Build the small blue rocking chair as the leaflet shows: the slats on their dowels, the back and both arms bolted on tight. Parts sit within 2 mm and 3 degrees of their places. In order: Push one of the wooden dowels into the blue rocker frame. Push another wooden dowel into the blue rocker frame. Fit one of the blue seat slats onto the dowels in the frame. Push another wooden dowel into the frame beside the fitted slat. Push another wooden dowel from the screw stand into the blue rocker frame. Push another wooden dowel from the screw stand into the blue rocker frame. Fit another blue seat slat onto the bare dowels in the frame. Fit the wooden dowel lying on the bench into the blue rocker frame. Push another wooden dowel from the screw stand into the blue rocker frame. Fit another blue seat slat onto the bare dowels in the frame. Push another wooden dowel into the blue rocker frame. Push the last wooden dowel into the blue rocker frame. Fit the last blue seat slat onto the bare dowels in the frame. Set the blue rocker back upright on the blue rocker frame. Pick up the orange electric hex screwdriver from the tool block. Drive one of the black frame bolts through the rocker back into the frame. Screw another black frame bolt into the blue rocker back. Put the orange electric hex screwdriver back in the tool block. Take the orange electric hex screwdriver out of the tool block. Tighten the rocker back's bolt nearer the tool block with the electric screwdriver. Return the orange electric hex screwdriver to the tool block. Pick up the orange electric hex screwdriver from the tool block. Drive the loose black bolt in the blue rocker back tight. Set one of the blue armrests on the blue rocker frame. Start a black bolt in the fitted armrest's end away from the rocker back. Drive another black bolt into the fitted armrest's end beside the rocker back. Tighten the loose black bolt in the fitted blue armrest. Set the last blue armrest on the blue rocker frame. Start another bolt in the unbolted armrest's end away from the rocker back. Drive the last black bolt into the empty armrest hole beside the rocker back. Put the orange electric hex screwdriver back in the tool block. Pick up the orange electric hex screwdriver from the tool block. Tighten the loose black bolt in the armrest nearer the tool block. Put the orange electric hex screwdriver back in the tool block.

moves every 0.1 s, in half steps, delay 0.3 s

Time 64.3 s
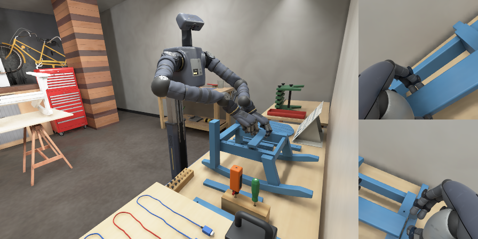C518 R584589460522594526576500435016t515531624i524562625m507563625r490540566l478540559e478522449 L613609490504600499425504566041t515482624i523427625m507426625r490457556l478459551e614547584

hold
Lt500484497i499509498m499508498
Lt500488498i499507499m499506499
L501500501t500491499i500506499m500504499
Lt499493499i500505499m500504499
Lt499494499i500504499m500503499r500500501l501500501
Lt499495500i500503500r500501502l501501502
Lt500496500m500502500r500501503l501501503
Li500502500r500501503l500501503
Lt500497500
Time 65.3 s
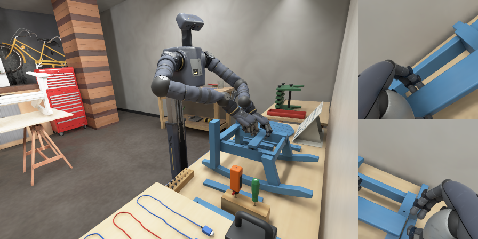C518 R584589460522594526576500435016t515531624i524562625m507563625r490540566l478540559e478522449 L613609490504600499425504566043t515483624i524426625m507426625r490457557l479459552e614547584

L500502500t500499500i500501500m500501500r500500499l500500499
Lt500501500i500499500m500500499
Lt500502500i500498500m500498500
Lt500503500i500496500m500496500
Lt500504500i500495500m500495500
Lt500502500m500495500r500500502l500500502
Li500497500l500500503
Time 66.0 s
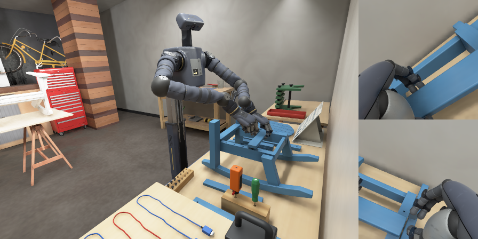C518 R584589460522594526576500435016t515531624i524562625m507563625r490540566l478540559e478522449 L613609490504600499425504566046t515485625i524424626m507424625r490458558l478460553e614547584

L500496500r500503504l500501503
L500484500499500501500r500502504l500500502
L500472500l501500502
L500470500m499500500r500500502
L500474503499498501500r500500502l500500502e513486501
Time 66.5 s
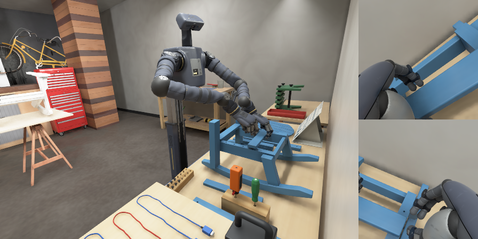C518 R584589460522594526576500435016t515531624i524562625m507563625r490540566l478540559e478522449 L613609490504600499425504566054t515488625i524419626m507419626r490460561l478460556e614547584

L500482503l500500502e510490501
hold
L499500499r500499501
Ll501501501
R501500501500498500500 L503500503t500496500i500504500m500505500
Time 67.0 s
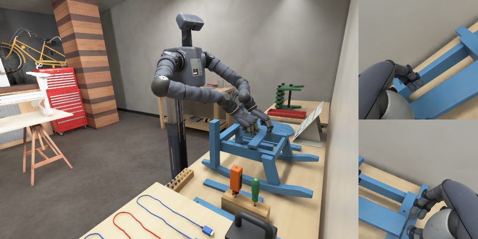C518 R584589460522594526576500435016t515531624i524562625m507563625r490540566l478540559e478522449 L614603490503600498424504565054t515488625i524419626m506419626r490460565l478460558e616545585

R503502503497490500500 L518500518t500488500i500512500m500512500
R507506504494482500500 L540500537501500501500i500512500m500512500
R510510507492474500500 L559500556t500488500i500513500m500513500
R511512508490468501500e520482494 L572500566503500503500t500490500i500506500m500506500e535480569
R511510508490466501500 L576500571t500496500i500506500m500506500e535476572
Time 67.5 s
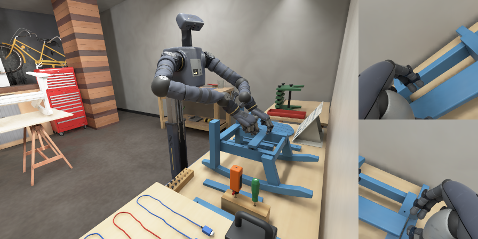C518 R584590460521594526579499439016t515531624i524562625m507563625r490540566l478540559e478522449 L616603492503600498424504565040t515481625i524426626m506426626r490460566l479461560e618544589

R510510507492466500500 L572498566501500501500t500498499i500502499m500501499e530476569
R510512507492466500500 L558500555503500503500t500495498i499505499m500504499
R510512507490464501500 L542498540t500498500i500501500m500501500
R510512507490464501500 L521500521t500494499i499503499m500503499l500500499
R511512506489466500500 Lt501489497i499506498m500506498r500500497l500500498
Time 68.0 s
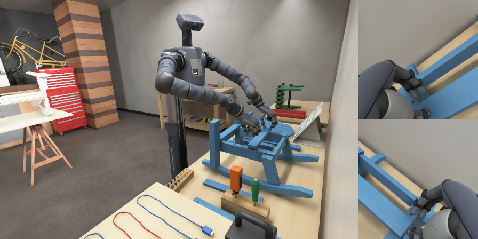C518 R587593462513596523593496464016t515531624i524562625m507563625r490540566l478540559e484517447 L634603509501600500424501565020t515471624i524437625m506436625r490460566l479461560e626539606

R510512507490466499500 L500500500t500501500i500499500m500499500r500500501l500500501
R510512507490466501500 Lr500500501l500500501
R510512507490466501500 Lt499507502
R511512508490464501500
R510512507489464500500
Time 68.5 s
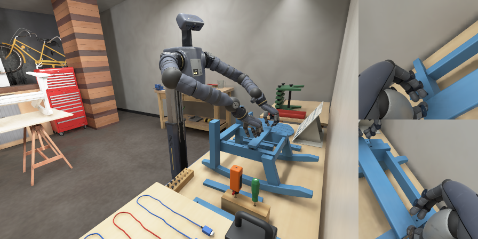C518 R589596464507598517600494496016t515531624i524562625m507563625r490540566l478540559e493513447 L638603513500600500424500565009t516464623i523441624m506440624r490460565l479461559e627538609

R510510507490464499500
R508512508492466500500e520520508
R510512510492466500500e525514508
R510512507489466500500e524516510 L500500500
R510512507489466500500e523518511
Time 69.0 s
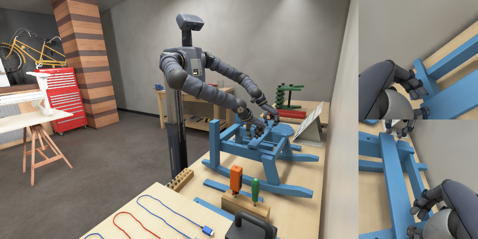C518 R592599465502600509596496528016t515531624i524562625m507563625r490540566l478540559e499517448 L638603513500600500424500565017t515469624i524438625m506437625r490460566l479461560e627538609

R507510507492472500500
R506508506494480500500 L500502500
R501512501497488500500 L500510500
R500520500 L499518501
R499524499 L499522501
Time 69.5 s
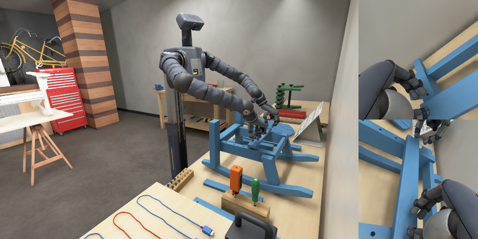C518 R594602467500600501584499554016t515531624i524562625m507563625r490540566l478540559e504521451 L638603513500600500424500565017t515469624i524438625m506437625r490460566l479461560e627538609

R500522500 L499522499
R499524501 L500524500
R499530501 L500530500
R500536500 L503536500
R501540499 L503540500
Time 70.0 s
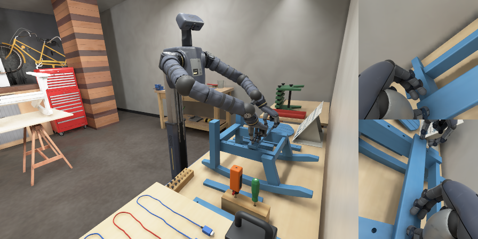C518 R594606467500600500582500557017t515531624i524562625m507563625r490540566l478540559e506524453 L638606513500600500424500565017t514469624i524438625m506437625r490460566l479461560e625540608

R500538500 Lt503501501
R500534500 L504532501
R501514499t501501500r500500499 L507512499t504502502
R501492499l501500499e490484490 L507490499t504503502
R501470499r500501498 L506470497500500500500t504504502e513482510
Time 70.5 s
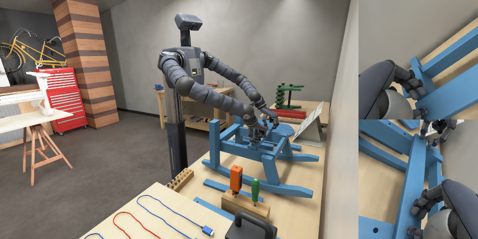C518 R594608467501600499583500556017t514531624i524562625m507563625r490540566l478540559e507525453 L637608513500600499424501565015t513467623i524438625m506437625r490460566l479461560e625541607

R500456500 L500456500e514476506
R494466503l500500499 L496464504t499500499
Rt500499500i500501500m500501500r500500502l500499502 Lt498499499
R500498500t500501500m499500500r500500501l500500501
hold
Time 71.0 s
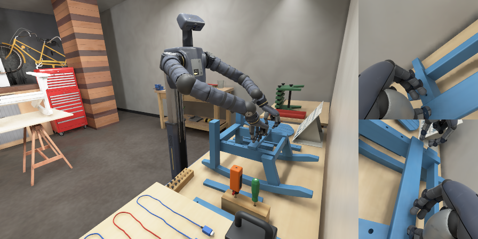C518 R595602467500600500582500557016t515532624i524562625m507563625r490541564l479540558e505520451 L638602513500600500424500565018t517470625i524438625m506437625r490460566l479461560e627538609

Rt500501500r500500499l500500499
hold
Rm501500500l500500499 L497498500
Rr500500499l500500499 L496500499
hold
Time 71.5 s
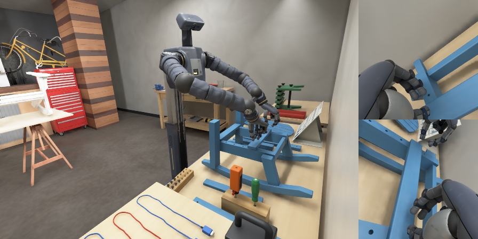C518 R595602467500600500582500557016t515532624i524563625m506563625r490541565l479539559e504520451 L639602513500600500424500565017t515469624i524438625m506437625r490460566l479461560e627537609

Ri500499500
hold
hold
R475500492500496500500t500499500r500500502l500500502 L511484517
R448500482500490500500 L528468534
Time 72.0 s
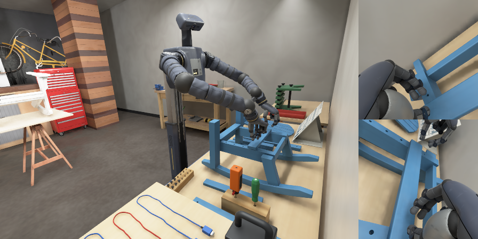C518 R594601467500600500582500557016t515532624i524563625m507563625r491540564l479539558e504520451 L638602513500600500424500565017t515469624i524438625m506437625r490460566l479461560e627538609

R422500473500484500500 L542454548
R408500470500480500500 L547446558
R401500466500478500500 L551442562
R398500466500478500500e426488494 L552440564e514450565
R397504470500478500500e431486496 L554442562
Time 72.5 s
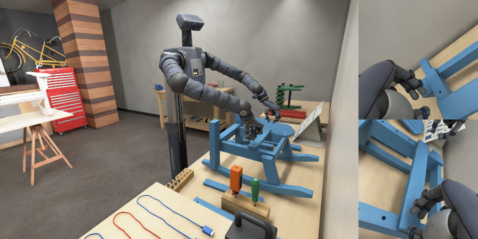C518 R582602463500600500577500563016t515531624i524562625m507563625r491540565l478539559e492520448 L645595520500600500424500565017t515469624i524438625m506437625r490460566l479461560e630532619

R397512476501478501500e431490502 L550446558
R397522487501478501500e439496504 L538458547
R398526494500476500500 L530468532
R400536504499476501500 L516484518
R405544513500476503500 L506494506
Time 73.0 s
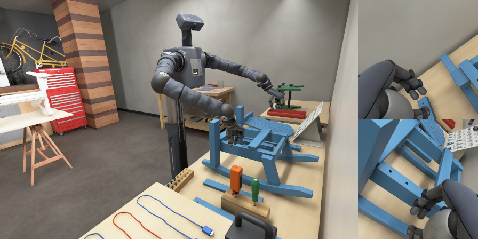C518 R555603455500600500563500578016t515531624i524562625m507563625r491540566l478539559e473518448 L658579536500600500424500565017t515469624i524438625m506437625r490460566l479461560e632521634

R411552524501476501500
R417556533500478500500
R421558537500480500500
R422560538500478500500e483508509
R421560540500478500500
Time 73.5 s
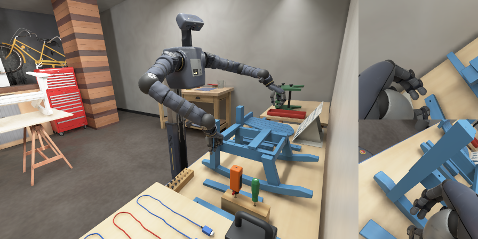C518 R530614459500600500545500590016t515531624i524562625m507563625r491540566l478539559e461519451 L661576539500600500424500565017t515469624i524438625m506437625r490460566l479461560e632519636

R422560538500480500500
R425560538501480501500
R431556535500480500500
R452552526500486500500
R475544514
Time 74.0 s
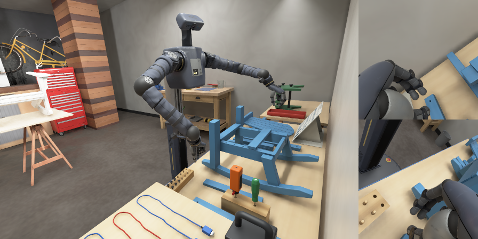C518 R509630469500600500527500596016t515531624i524562625m507563625r491540566l478539559e456523454 L661576539500600500424500565017t515469624i524438625m506437625r490460566l479461560e632519636

R493526504
hold
hold
hold
R499516501
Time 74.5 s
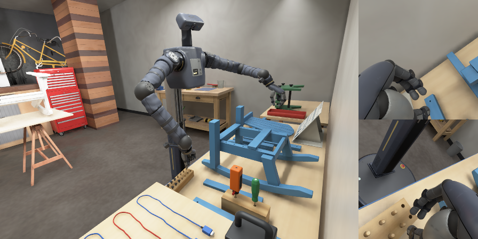C518 R500641474500600500519500598016t515531624i524562625m507563625r491540566l478539559e457528456 L661576539500600500424500565017t515469624i524438625m506437625r490460566l479461560e632519636

R500534503
R501540501e524528504
R503538500
R501532499
R499524501
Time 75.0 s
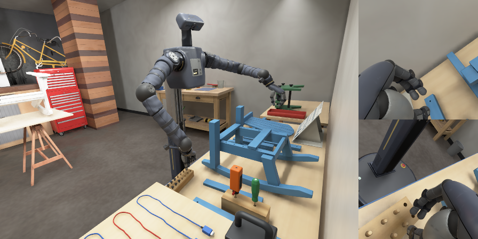C518 R500645474500600501519499598016t515531624i524562625m507563625r491540566l478539559e460531457 L661576539500600500424500565017t515469624i524438625m506437625r490460566l479461560e632519636

R499514501
hold
hold
hold
hold
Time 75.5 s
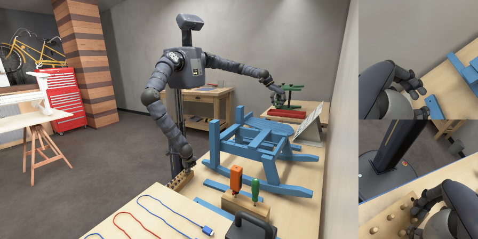C518 R501652474500600500519500598016t515531624i524562625m507563625r491540566l478539560e462536458 L661576539500600500424500565017t515469624i524438625m506437625r490460566l479461560e632519636

hold
R500500497
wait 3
Rt500504500i500496500m500496500
hold
hold
Rt500503500i500496500m500496500
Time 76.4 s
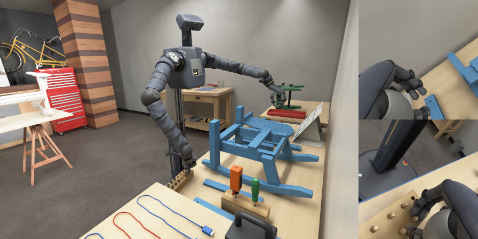C518 R501652473500600500519500598015t515532624i524561625m507562625r491540566l478539559e462536458 L661577539500600500424500565017t515469624i524438625m506437625r490460566l479461560e632519636

Rt500503500i500496500m500496500
Rt500503500i500496500m500496500
Rt500503500i500496500m500496500
Rt500503500i500496500m500496500
Rt500499500i500498500m499500500
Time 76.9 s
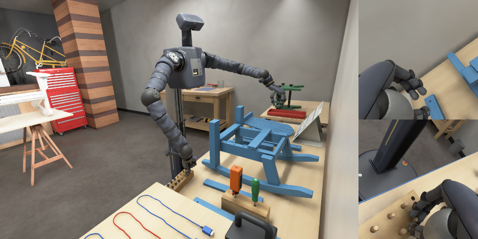C518 R501652473500600500519500598004t515537624i524555625m507556625r491540566l478539559e462536458 L661576539500600500424500565017t515469624i524438625m506437625r490460566l479461560e632519636

Rt500501500i500501500l500500499
R500492500t500501499r500500499
R500478500t500503500i500499500m500498500l501500498
R499466499r499500498
R499458499t500502500
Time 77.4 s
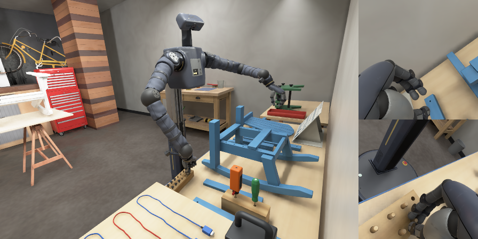C518 R501651474500600500519500598002t515538624i524554626m506555625r491540565l478539559e462535458 L661577539500600500424500565017t515469624i524438625m506437625r490460566l479461560e632519636

R507450510i499498499
R520444528500502500500t500503499m500498499
R535442547500506500500e491466489
R550442564500508500500e501472487
R558442575500508500500
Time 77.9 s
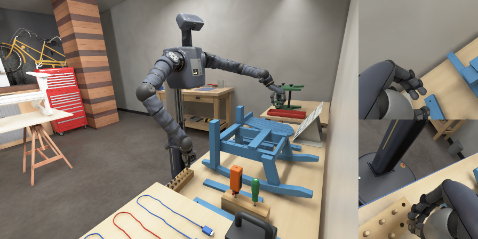C518 R502639476500600500519500598000t515538625i524553625m506553625r490540564l479539557e457527456 L661576539500600500424500565017t515469624i524438625m506437625r490460566l479461560e632519636

R560442579500510500500
R560442579501510501500
R560444579501510501500
R560444579500510500500
R558444578501510499500e541502490
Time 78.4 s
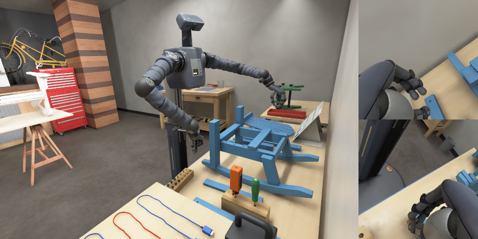C518 R517624495500600500527500596000t515539624i524553625m506553625r490540564l479539557e459522453 L661576539500600500424500565017t515469624i524438625m506437625r490460566l479461560e632519636

R558442578503510500500e548508491
R560442579501510501500
R561444578500510500500
R568446573500510500500
R576452565500510500500
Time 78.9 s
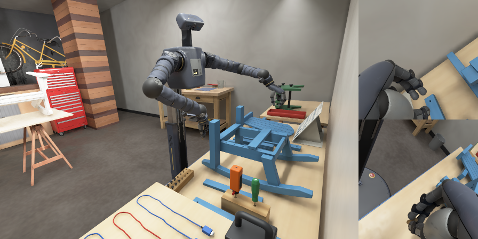C518 R533609516500600500535500594000t515539624i524553625m506553625r490540564l479539557e470525451 L661577539500600500424500565017t515469624i524438625m506437625r490460566l479461560e632519636

R588460554500508500500
R599470539501506499500
R608482525501506499500
R610492511
R610500497500502500500
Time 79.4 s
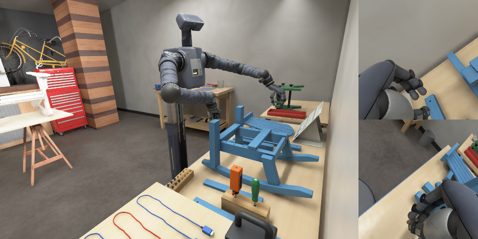C518 R554597531500600500541500591000t515539624i524553625m506553625r490540564l479539557e492532453 L661576539500600500424500565017t515469624i524438625m506437625r490460566l479461560e632519636

R610506489e582496525
R612510484
R612510484
R612510484
R610510483
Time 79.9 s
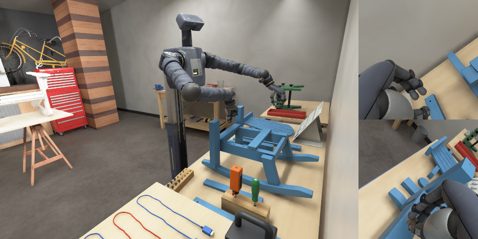C518 R584598531500600500543500590000t515539624i524553625m506553625r490540564l479539557e515533460 L661576539500600500424500565017t515469624i524438625m506437625r490460566l479461560e632519636

R610512483
R610512483
R607512483
R586518487
R549534493
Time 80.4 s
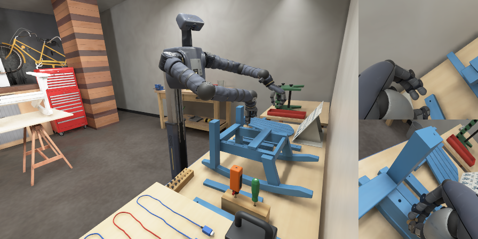C518 R614601527500600501543500590000t515539624i524553625m506553625r490540564l479539557e535535475 L661576539500600500424500565017t515469624i524438625m506437625r490460566l479461560e632519636

R518536496
hold
R499504496
hold
hold
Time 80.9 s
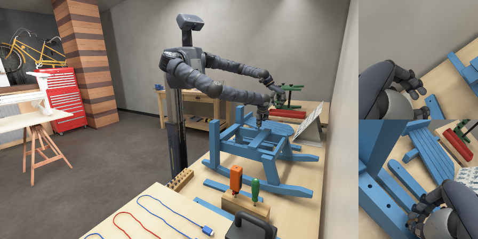C518 R626607525500600500543500590000t515539624i524553625m506553625r490540564l479539557e544537488 L661577540500600500424500565017t515469624i524438625m506437625r490460566l479461560e632519636

hold
R503502500
R503504497
R503504497
R501506499
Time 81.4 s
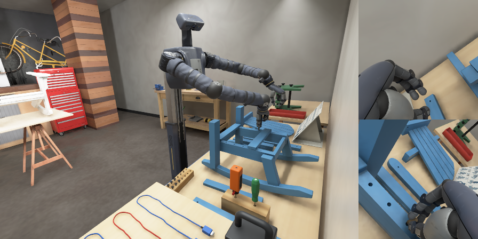C518 R626607524500600500543500590000t515539624i524553625m506553625r490540564l479539557e544537488 L661577540500600500424500565017t515469624i524438625m506437625r490460566l479461560e632519636

R500506500
R500506500
R499506501
R500504503
R501504501
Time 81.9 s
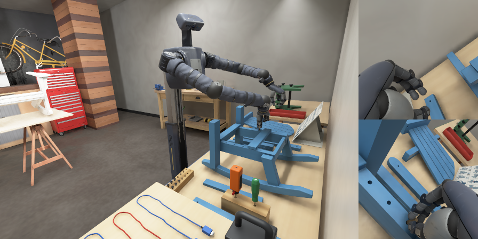C518 R627609524500600500543500590000t515539624i524553625m506553625r490540564l479539557e545537489 L661577540500600500424500565017t515469624i524438625m506437625r490460566l479461560e632519636

hold
hold
hold
Rt500502499i500499500m500501500
Rt500498500i500503500m500505501r500500501l500500501
Rt500494500i501508500m500509501r500500502l500500502
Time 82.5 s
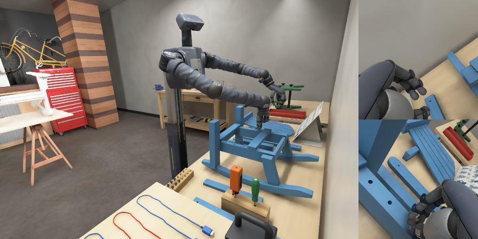C518 R627609525500600500543500590000t515538625i524553625m506552625r490540564l479539557e545537489 L661576539500600500424500565017t515469624i524438625m506437625r490460566l479461560e632519636

Rt500494500i501509500m500509500
Rt500495500i500507500m500506500
Rr500500501
hold
hold
R500492500e501490493
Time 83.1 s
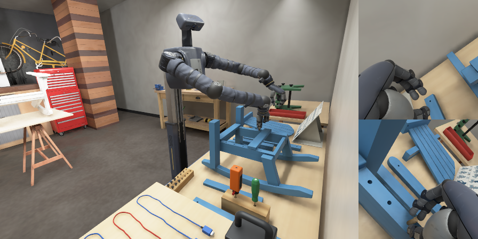C518 R627609525500600500543500590015t515532624i524562625m506562625r490540566l479539559e545537490 L661577540500600500424500565017t515469624i524438625m506437625r490460566l479461560e632519636

R500478500
R501472504
R506476514
R509486520
R509498517
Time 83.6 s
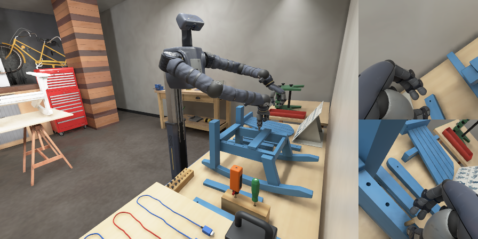C518 R627606525500600500543500590016t515531624i524563625m506562625r490540566l479539559e545535487 L661577540500600500424500565017t515469624i524438625m506437625r490460566l479461560e632519636

R506506508
R501510504
R499514501
R499522499
R499528499
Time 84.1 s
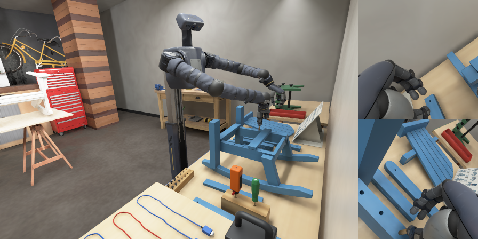C518 R629605528500600500543500590016t515531624i524563625m506562625r490540566l479539559e547535490 L661577540500600500424500565017t515469624i524438625m506437625r490460566l479461560e632519636

R499534499
R499540499
R499546499
R499552499
R497558500
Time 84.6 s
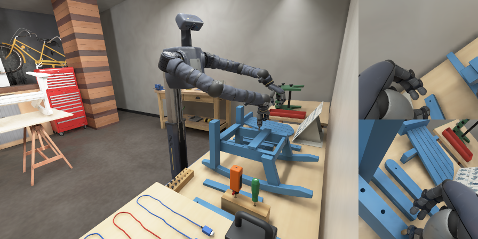C518 R629608528501600500543500590016t515531624i524563625m506562625r490540566l479539559e548536493 L660576540500600500424500565017t515469624i524438625m506437625r490460566l479461560e632519636

R496558499
hold
R494546497t498501501
R496528499
R496506499t498500502
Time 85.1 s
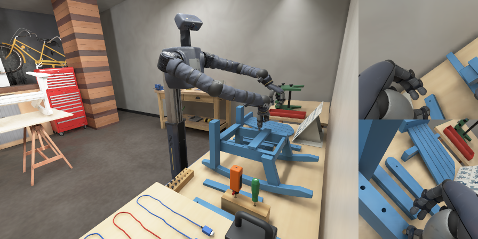C518 R629610528500600498544501590017t516531623i524563625m506562625r490540566l479539559e549536497 L659576540501600500424500565017t515469624i524438625m506437625r490460566l479461560e632519635

R499482499e489492469
R499464499
R497456500
R496468501t501500499
R497484500
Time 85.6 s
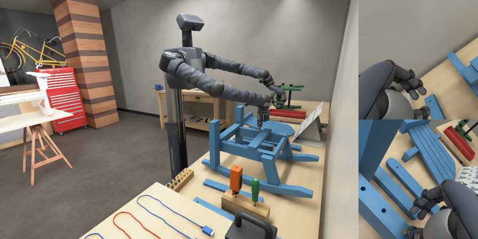C518 R629606528500600499543501590017t514531625i524563625m506562625r490540566l479539559e548535490 L661577539500600500424500565017t515469624i524438625m506437625r490460566l479461560e632519636

hold
hold
hold
R472500506
R439500510500498500500
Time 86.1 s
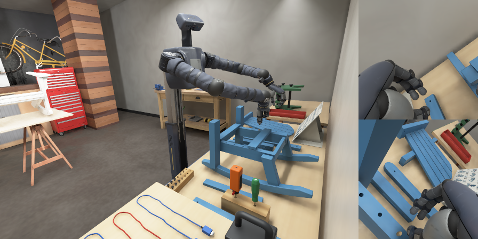C518 R629602528500600500543500590017t515531624i524563625m506562625r490540566l479539559e547534488 L661576540500600500424500565017t515469624i524438625m506437625r490460566l479461560e632519636

R411502510500496500500
R395500511500494500500
R388500516501494501500e431500434
R385500519501494501500e433496442
R387500520e433498451
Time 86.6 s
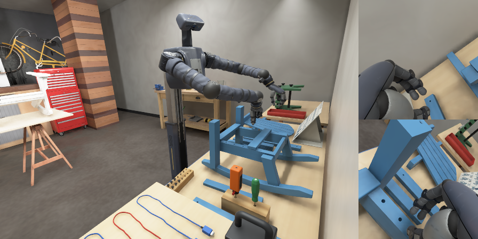C518 R612602531501600500541500591017t515531624i524563625m506562625r490540566l479539559e535536475 L661576539500600500424500565017t515469624i524438625m506437625r490460566l479461560e632519636

R387502520501496501500e433500456
R387500517501494501500
R388500516500494500500
R387502514500494500500
R387504509500494503500
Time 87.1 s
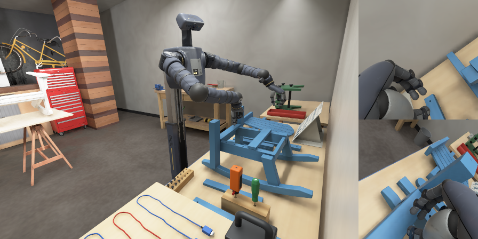C518 R582602535500600500537500593017t515531624i524563625m506562625r490540566l479539559e517535462 L661577540500600500424500565017t515469624i524438625m506437625r490460566l479461560e632519636

R388510496500494503500
R390518483501494501500
R397524468500494500500
R402530453500494500500
R414536439500494500500
